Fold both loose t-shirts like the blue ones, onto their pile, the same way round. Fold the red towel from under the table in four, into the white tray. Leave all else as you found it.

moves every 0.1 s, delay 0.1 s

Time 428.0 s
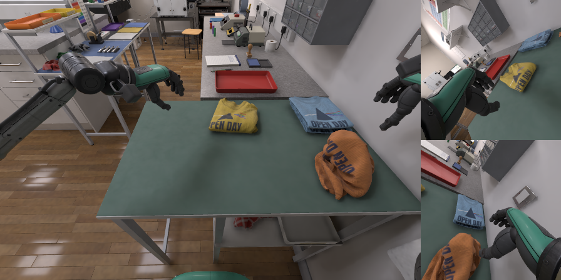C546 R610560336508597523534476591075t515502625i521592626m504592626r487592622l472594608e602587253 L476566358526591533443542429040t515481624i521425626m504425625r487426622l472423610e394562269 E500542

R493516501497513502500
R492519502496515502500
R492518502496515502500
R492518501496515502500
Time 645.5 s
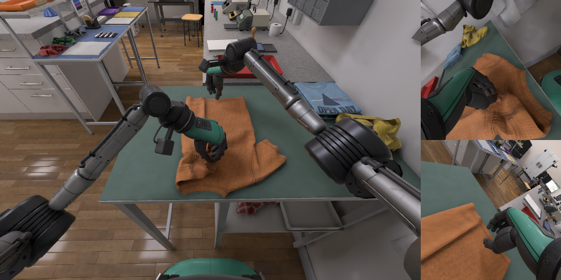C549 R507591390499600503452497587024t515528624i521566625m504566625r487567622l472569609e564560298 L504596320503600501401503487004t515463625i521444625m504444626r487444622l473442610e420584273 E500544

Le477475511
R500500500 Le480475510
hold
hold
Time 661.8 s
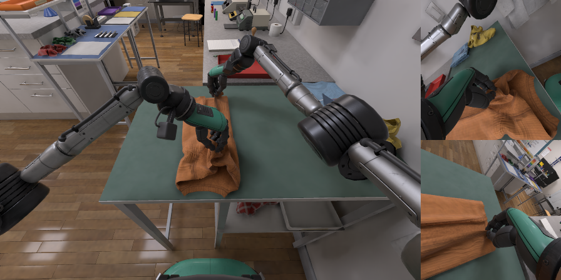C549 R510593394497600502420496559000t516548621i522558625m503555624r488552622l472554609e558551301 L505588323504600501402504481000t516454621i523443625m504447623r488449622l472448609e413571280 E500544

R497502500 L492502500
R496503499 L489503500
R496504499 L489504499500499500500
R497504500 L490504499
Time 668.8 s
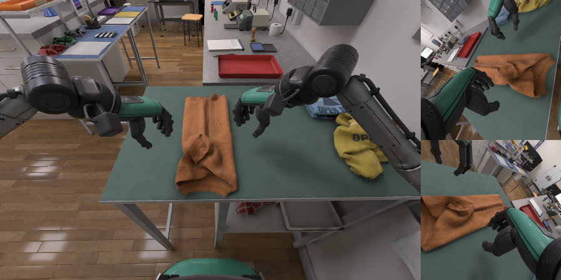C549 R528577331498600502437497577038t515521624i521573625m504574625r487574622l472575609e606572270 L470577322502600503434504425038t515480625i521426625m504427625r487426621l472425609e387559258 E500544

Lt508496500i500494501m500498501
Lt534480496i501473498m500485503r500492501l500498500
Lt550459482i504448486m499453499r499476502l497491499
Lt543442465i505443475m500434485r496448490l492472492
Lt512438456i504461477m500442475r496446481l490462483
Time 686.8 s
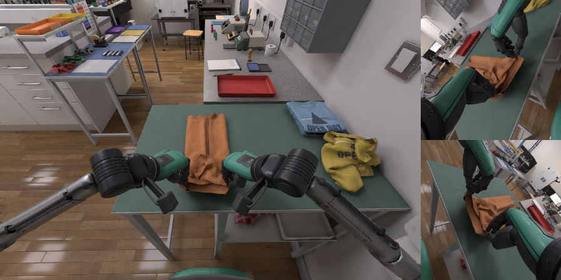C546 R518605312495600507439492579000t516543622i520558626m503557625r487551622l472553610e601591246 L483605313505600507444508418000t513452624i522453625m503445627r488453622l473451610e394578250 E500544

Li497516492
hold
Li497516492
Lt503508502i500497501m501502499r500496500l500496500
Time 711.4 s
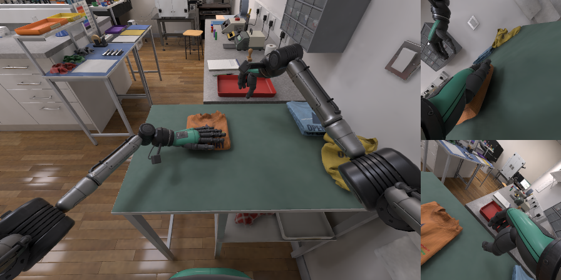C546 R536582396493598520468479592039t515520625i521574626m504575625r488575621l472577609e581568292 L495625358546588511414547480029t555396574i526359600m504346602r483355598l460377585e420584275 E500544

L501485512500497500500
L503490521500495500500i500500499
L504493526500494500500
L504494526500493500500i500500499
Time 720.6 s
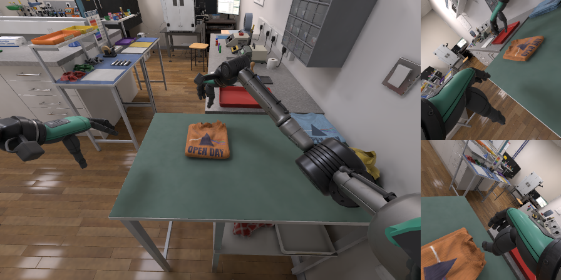C541 R496583398489598517447479582039t515520625i521574626m504575625r488575621l472577609e565570307 L422586334510597522459525412096t515512623i521394624m505393626r488393622l472396602e380556224 E486539

hold
hold
hold
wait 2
R500504500e498505500 L500503500e501506500
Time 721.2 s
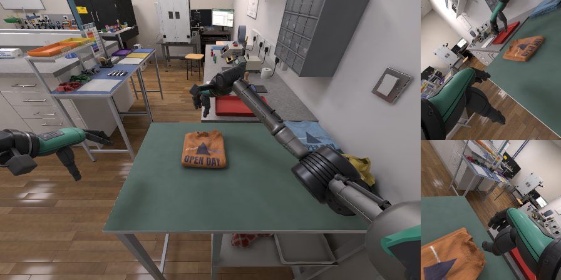C540 R495584398489598517447479582039t515520625i521574626m504575625r488575621l472577609e564570308 L422586334510597522460525412096t515512623i521394624m505393626r488393622l472396602e380556223 E486538

R500512500e496515500 L500511500e501516501
R500521500e495526500 L500520500e501525501
R500526500e495531500 L500526500e501529501
R499526500e496530500 L500526501e501528501
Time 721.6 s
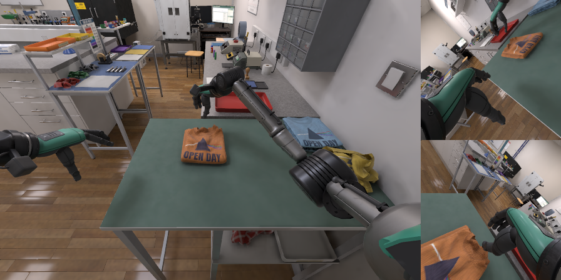C541 R496585396489598517447480582039t515520625i521574626m504575625r488575621l472577609e563573305 L422588332510597522459524412096t515512623i521394624m505393626r488393622l472396602e381558221 E486538

R499521500500500500500e497526502 L500521501500500500500e500524501
R500518500e497525503 L500517500e499523501
R501513500e497525503 L500514499e499523501
R501507499e497521504 L500508499e499519501
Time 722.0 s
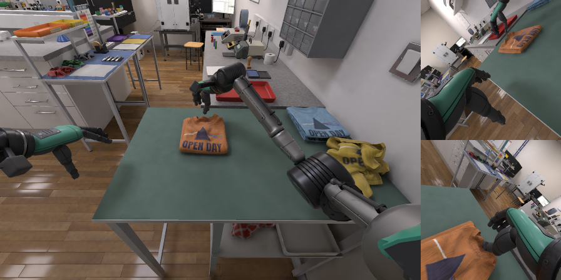C543 R496585393489598517447480582039t515520625i521574626m504575625r488575621l472577609e563573303 L423587329510597522459524412096t515512623i521394624m504393626r488393622l472396602e382558219 E486538

R500500499 Le500511501
hold
hold
hold
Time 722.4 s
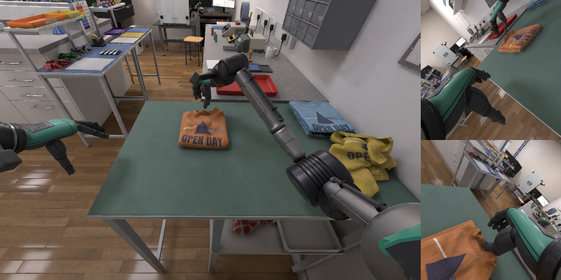C544 R497581392489598517447479582039t515520625i521574626m504575625r488575621l472577609e562574303 L423584328510597522459524412096t515512623i521394624m505393626r488393622l472396602e382559218 E486538

hold
R500503504497506499500t500496500i500503500m500503500r500504500l500503500
R501506507495512497500t500495500i500504500m500504500l500504500 L500500500
R501506508494514496500
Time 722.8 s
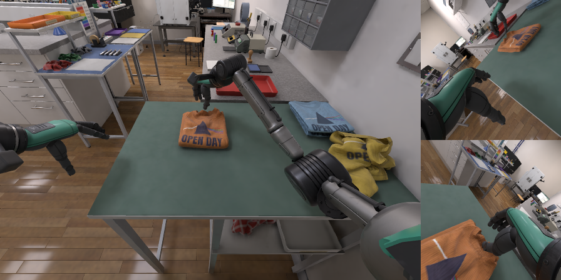C544 R497582393491598515452482586043t515518625i521576626m504576625r488577621l472578609e561574303 L423584328510597522459524412096t515512623i521394624m505393626r488393622l472396602e382559218 E486538

R501506508493514497500
R502505507493514497500
R502506507493514497500e488485508
R502508506493513497500e492483508
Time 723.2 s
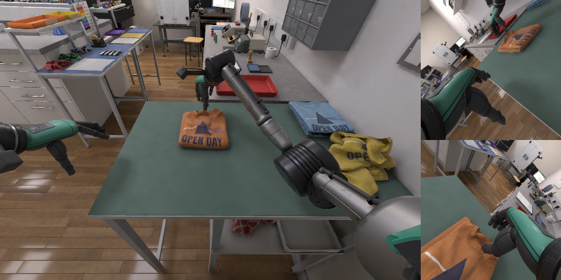C544 R498585396498600505470494595048t514515625i521578626m504579625r488578621l472581609e555569306 L423584328510597522459524412096t515512623i521394624m505393626r488393622l472396602e382559218 E486538

R501509504493512498500e490485507
R501509503492513499500
R501509502493512499500
R501505501496507499500
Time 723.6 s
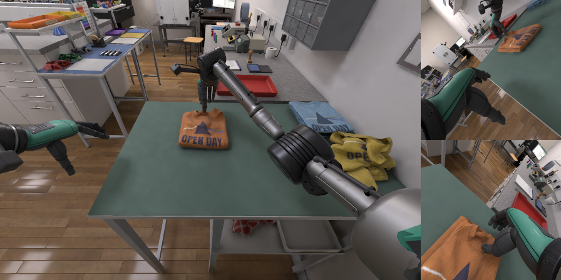C544 R498589397500600493490506599048t514515625i521578626m504579625r488578621l472581609e550562309 L423584328510597522459524412096t515512623i521394624m504393626r488393622l472396602e382559218 E486538

hold
hold
hold
R500506501
R500511502
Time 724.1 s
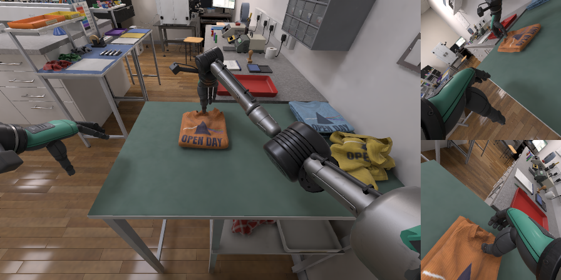C544 R499590397501600491494509599048t514515625i521578626m504579625r488578621l472581609e548561309 L423584328510597522459524412096t515512623i521394624m505393626r488393622l472396602e382559218 E486538

R500513502
R500512502
R500510501
R500508500
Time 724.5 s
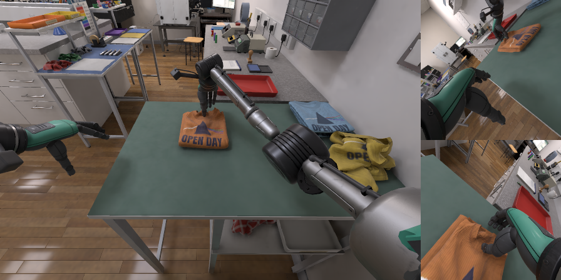C544 R499596398501600491493509599048t514515625i521578626m504579625r488578621l472581609e547562309 L423584328510597522459524412096t515512623i521394624m505393626r488393622l472396602e382559218 E486538

R500507500
R500506500
R500506500
R500507500
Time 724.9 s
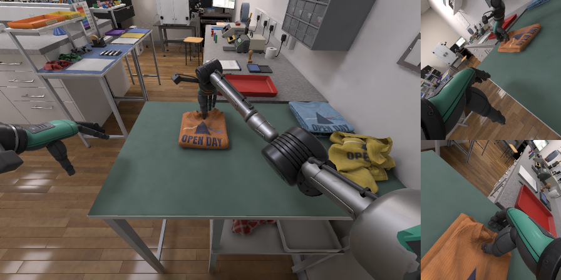C544 R499599398501600491493509599048t514515625i521578626m504579625r488578621l472581609e547563308 L423584328510597522459524412096t515512623i521394624m505393626r488393622l472396602e382559218 E486538

hold
Rt501501500
hold
hold
R501503499t501502500m500499500
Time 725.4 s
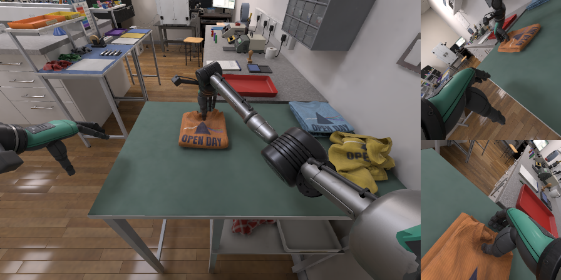C544 R499600399500600492493508599049t515514625i521578626m504579625r488578621l472581609e547563308 L423584328510597522459524412096t515512623i521394624m504393626r488393622l472396602e382559218 E486538

R501504499t501504500i500498500m500497500r500498500l500498500
Rt501505500i500497500m500499500r500494500l500494500
Rt501510498i500494499m500498499
Rt501515498i500491499m500497499r500496500l500496500
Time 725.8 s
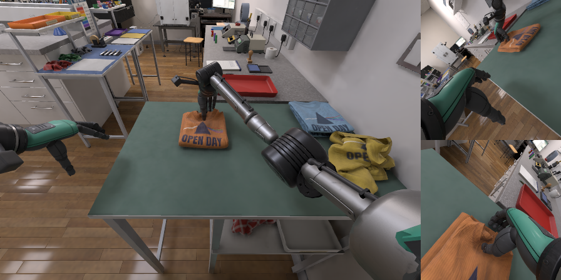C543 R499600398500600492493508599045t515517624i521577625m504577625r488574621l472576609e547564308 L423584328510597522459524412096t515512623i521394624m505393626r488393622l472396602e382559218 E486538

R500504499t501513498r500498500l500497500
Rt501512498i500492499m500496500r500497500l500497500
Rt500493502i500501501m500500501r500502500l500502500
Rt500493502i500500501m500499501r500501500l500501500
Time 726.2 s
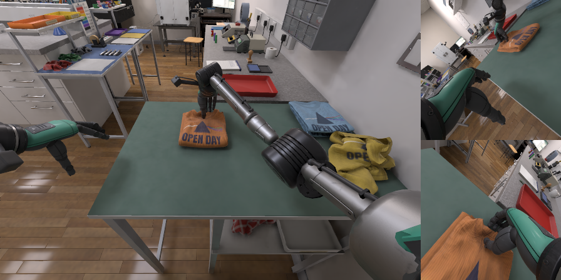C544 R499600398500600492493508599028t515529623i521571625m504573625r488571621l472573609e547564308 L423584328510597522459524412096t515512623i521394624m505393626r488393622l472396602e382559218 E486538

R501503498t500498501r500497500l500497500
R501504498t501507499i500497500m500498500r500495500l500495500
Rt501509498i500496499m500497499r500495500
Ri500495499l501497500
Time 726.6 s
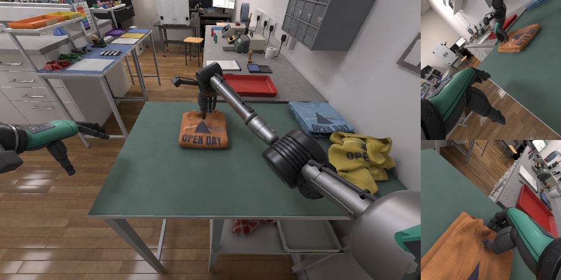C544 R499600398500600492493508599029t515528624i521572626m504572625r488569621l472570609e548564308 L423584328510597522459524412096t515512623i521394624m505393626r488393622l472396602e382559218 E486538

R500504498t500505499i500495499r500498500
Rt500506499i500493499m500498500
R501504497t500506499
Rt501507498i500492499m500497500r500499500l500499500
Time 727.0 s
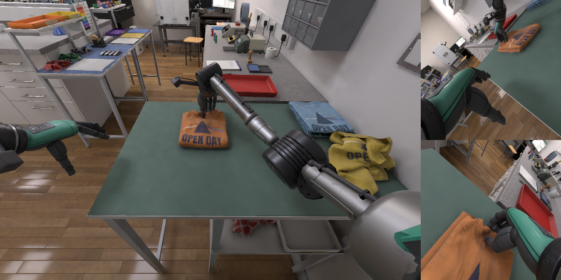C544 R498600398500600492493508599019t516535622i521569625m504569625r488566621l473568610e548564308 L423584328510597522459524412096t515512623i521394624m505393626r488393622l472396602e382559218 E486538

Rt501508498i500492499m500496500r500498500l500498500
Rt501509497i500492498m500496499r500497500l500497500
R500503498t500508498i500492498m500496499r500497500l500497500
R500503497t500507498i500494499m500496499r500497500l500497500
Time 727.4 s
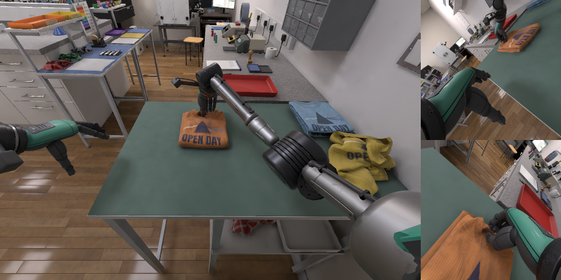C544 R499600398500600492493508599005t516543620i521561623m504565624r488564621l473566610e548565307 L423584328510597522459524412096t515512623i521394624m505393626r488393622l472396602e382559218 E486538

Ri500495499
Ri500494499m500497500r500497500l500498500
Rt501506498i500493498m500497500l500498500
R500503498r500498500l500498500
Rt501510496i499491497m501496499r500498500l500498500
R500503497t501512495i499489497
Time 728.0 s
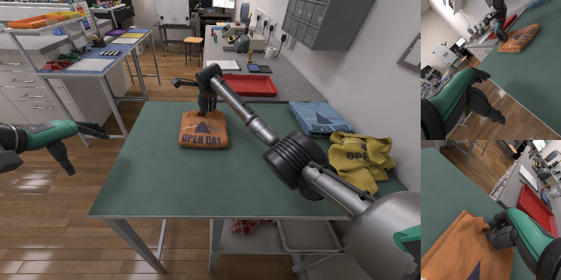C544 R499600397500600492493508599001t516545620i521561624m504561624r488560621l473562610e548565307 L423584328510597522459524412096t515512623i521394624m504393626r488393622l472396602e382559218 E486538

Rt502514493i499487496m500495498l500499500
R501504497t502516492i500486495m500495498r500499500l500499500
Rt502517491i500485495m500494498r500498500l500498500
hold
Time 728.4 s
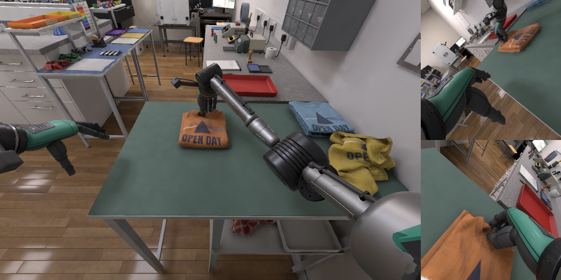C544 R499600397500600492493508599000t516546620i521561624m504560624r488558621l473560610e549566307 L423584328510597522459524412096t515512623i521394624m505393626r488393622l472396602e382559218 E486538

R500504497
Rt502517491
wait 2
Rt502518491i498484494m500494498r500499500
hold
Rl500499500
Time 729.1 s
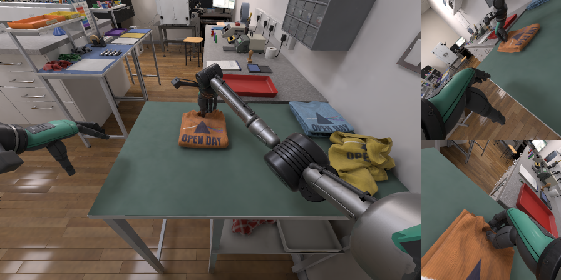C544 R499600397500600492494508600000t517547620i521561625m504559624r488557621l473559609e549566307 L423584328510597522459524412096t515512623i521394624m504393626r488393622l472396602e382559218 E486538

hold
hold
hold
R501499498
R501494498
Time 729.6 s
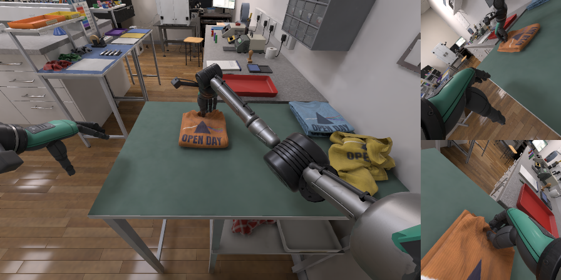C544 R499600396500600492493508599000t516547620i520561625m504559624r488556621l472558610e549566307 L423584328510597522459524412096t515512623i521394624m504393626r488393622l472396602e382559218 E486538

R500488499501500500500m501494498
R499485498
R499485497r500499500
R500485497
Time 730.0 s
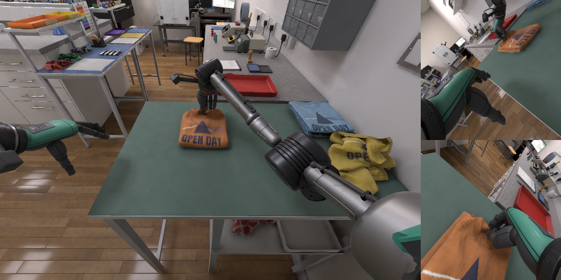C544 R498595395500600493493507600000t516547620i520561625m504559624r488556621l472558609e549565307 L423584328510597522459524412096t515512623i521394624m505393626r488393622l472396602e382559218 E486538

R500485497m500494497
R500485496
R500485496
R501485496
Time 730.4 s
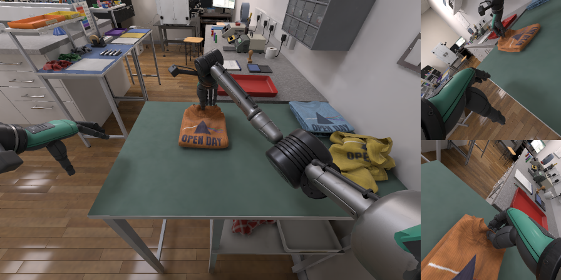C544 R498589394500600493493507600000t516547620i520561625m504559624r488555621l472558609e550564308 L423584328510597522459524412096t515512623i521394624m505393626r488393622l472396602e382559218 E486538

R501490498
hold
hold
hold
hold
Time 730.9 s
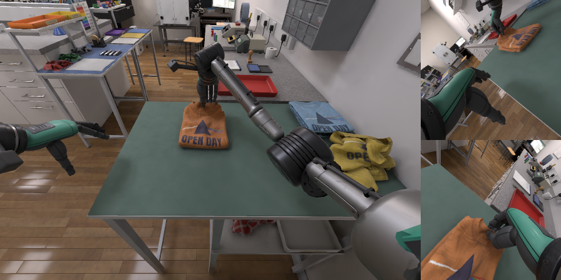C544 R499586393501600493493507600000t516547620i520561625m504559624r488555621l472558609e550563308 L423584328510597522459524412096t515512623i521394624m505393626r488393622l472396602e382559218 E486538

hold
R500491494502500500500
R500482489503500500500
R500479487503500500500
R500479487503500500500
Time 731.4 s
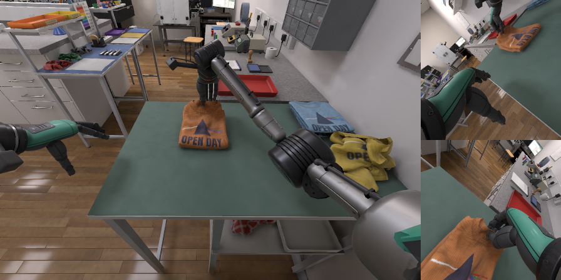C544 R499581390500600496493504600000t516547620i520561625m504559624r488555621l472558609e552565308 L423584328510597522459524412096t515512623i521394624m505393626r488393622l472396602e382559218 E486538

R500479488502500500500
R500479488502500500500
R500481487503500500500
R501485486503500500500
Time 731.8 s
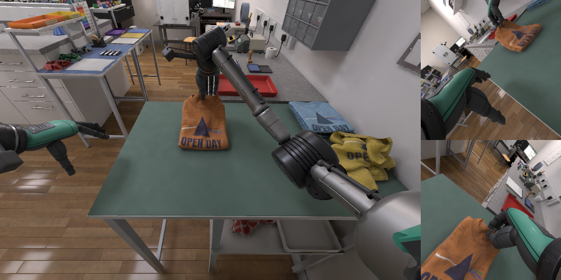C544 R499573386500600500493500600000t516547620i520561625m504559624r488555621l472558609e553565308 L423584328510597522459524412096t515512623i521394624m505393626r488393622l472396602e382559218 E486538

R501486485503500501500e508502499
R501486485503500501500e508502500
R501486486503500500500
R500487485503500500500
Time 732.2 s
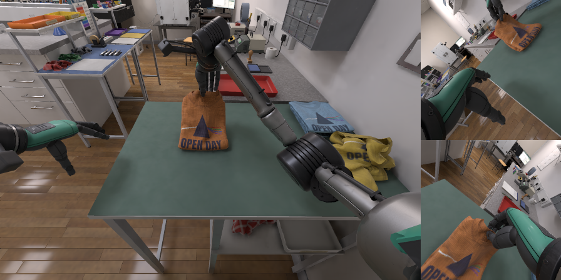C544 R499566380499600505494495600000t516547620i520561625m504559624r488555621l472558609e556566307 L423584328510597522459524412096t515512623i521394624m505393626r488393622l472396602e382559218 E486538

R500486485503500500500
R501486485503500500500
R502486485503500500500
R501487484503500500500
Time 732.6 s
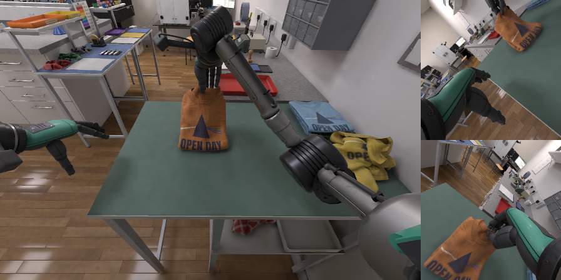C544 R499560373499599510494490599000t516547620i520561625m504559624r488555621l472558609e558567307 L423584328510597522459524412096t515512623i521394624m505393626r488393622l472396602e382559218 E486538

R501487483504500500500
R501487483504500500500
R501487483503500500500
R502486484503500500500
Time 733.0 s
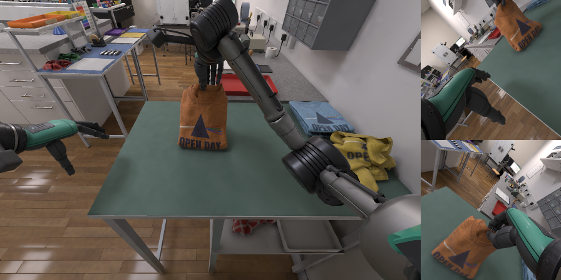C544 R500554365499599517494483598000t516547620i520561625m504559624r488555621l472558609e560568306 L423584328510597522459524412096t515512623i521394624m505393626r488393622l472396602e382559218 E486538

R503483488504500500500
R504480492504500500500
R504478493504500500500
R503479494504500500500
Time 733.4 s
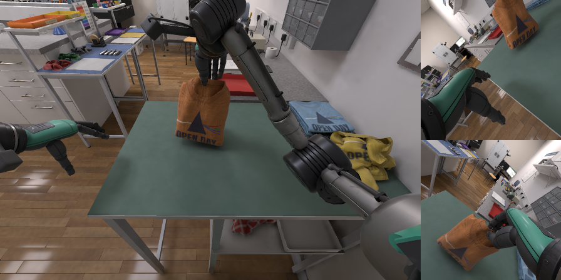C544 R501546361499597523494477597000t516547620i520561625m504559624r488555621l472558609e560566308 L423584328510597522459524412096t515512623i521394624m505393626r488393622l472396602e382559218 E486538

R502487496
hold
hold
hold
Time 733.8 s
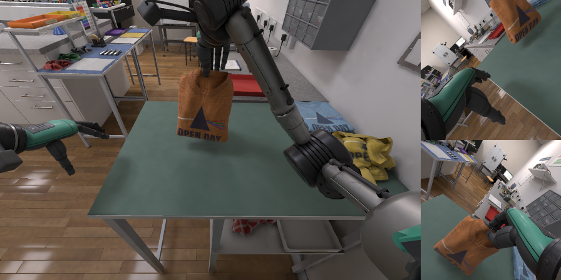C544 R502542359499597526494474596000t516547620i520561625m504559624r488555621l472558609e560564308 L423584328510597522459524412096t515512623i521394624m505393626r488393622l472396602e382559218 E486538

hold
hold
hold
R500500501
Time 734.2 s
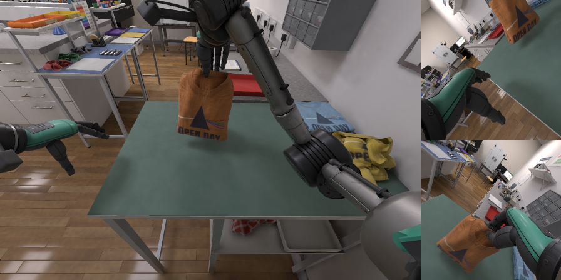C544 R502542359499597525494475597000t516547620i520561625m504559624r488555621l472558609e560564308 L423584328510597522459524412096t515512623i521394624m505393626r488393622l472396602e382559218 E486538

hold
hold
R500499499
hold
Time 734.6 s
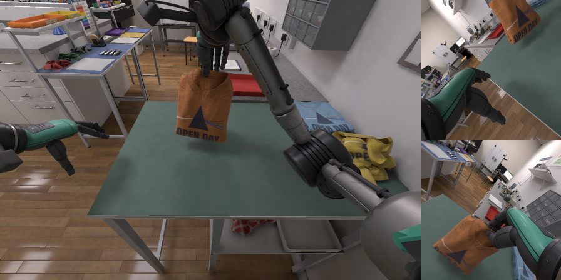C544 R502542360499597525494475597000t516547620i520561625m504559624r488555621l472558609e560564308 L423584328510597522459524412096t515512623i521394624m505393626r488393622l472396602e382559218 E486538

hold
hold
hold
hold
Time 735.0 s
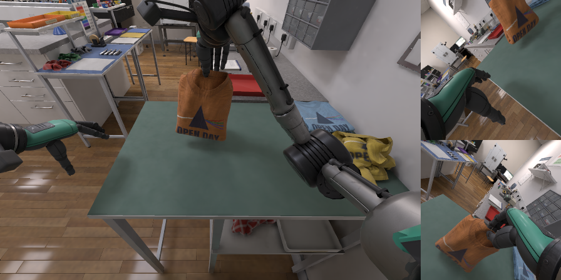C544 R502542359499597525494475597000t516547620i520561625m504559624r488555621l472558609e559564308 L423584328510597522459524412096t515512623i521394624m505393626r488393622l472396602e382559218 E486538

hold
hold
hold
hold
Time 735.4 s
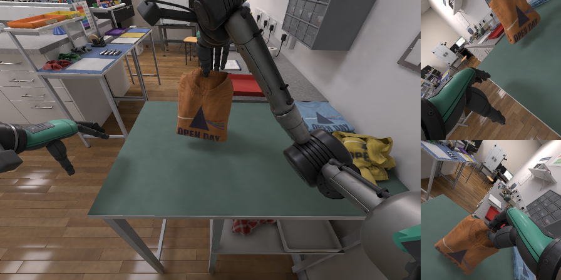C544 R502542359499597525494475597000t516547620i520561625m504559624r488555621l472558609e559564308 L423584328510597522459524412096t515512623i521394624m505393626r488393622l472396602e382559218 E486538

hold
hold
hold
hold
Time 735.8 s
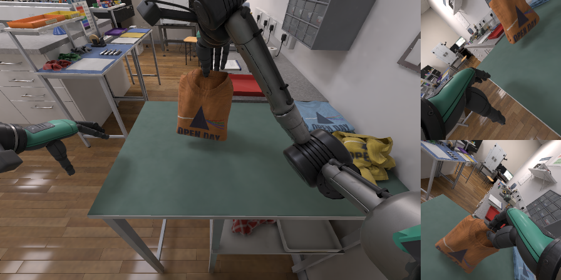C544 R502542359499597525494475597000t516547620i520561625m504559624r488555621l472558609e559564308 L423584328510597522459524412096t515512623i521394624m505393626r488393622l472396602e382559218 E486538

hold
hold
hold
hold
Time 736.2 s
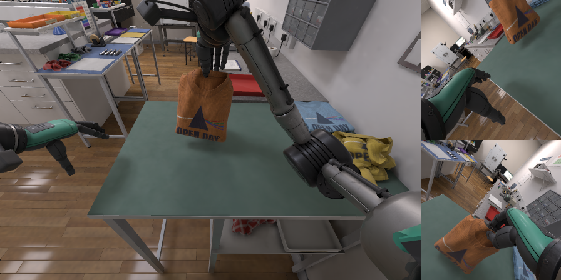C544 R502542359499597525494475597000t516547620i520561625m504559624r488555621l472558609e559564308 L423584328510597522459524412096t515512623i521394624m505393626r488393622l472396602e382559218 E486538

hold
hold
hold
hold
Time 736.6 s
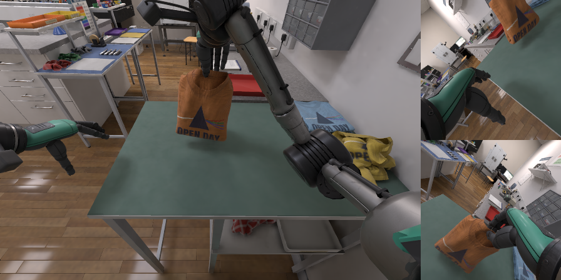C544 R502542359499597525494475597000t516547620i520561625m504559624r488555621l472558609e560564308 L423584328510597522459524412096t515512623i521394624m505393626r488393622l472396602e382559218 E486538

hold
hold
hold
R514498503501499500500
R528496507502498499500
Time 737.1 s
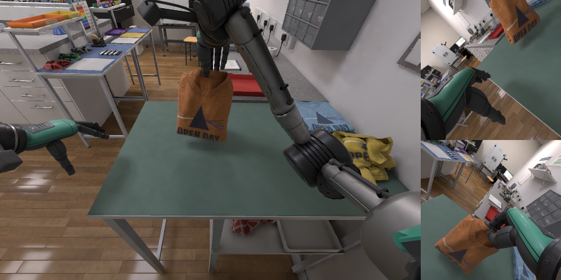C544 R502542359499597525494475597000t516547620i520561625m504559624r488555621l472558609e560564308 L423584328510597522459524412096t515512623i521394624m505393626r488393622l472396602e382559218 E486538

R533495508502498498500
R533495508501499498500e525499497
R532495507501499498500
R532495507501498498500
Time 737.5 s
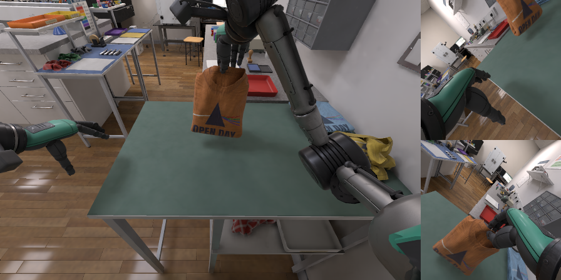C544 R515540363500596528491472596000t516547620i520561625m504559624r488555621l472558609e569565307 L423584328510597522459524412096t515512623i521394624m505393626r488393622l472396602e382559218 E486538

R532495508501498498500
R533496508501499498500
R532496507501499498500
R530496506501499498500t503518491i500483494l500499500
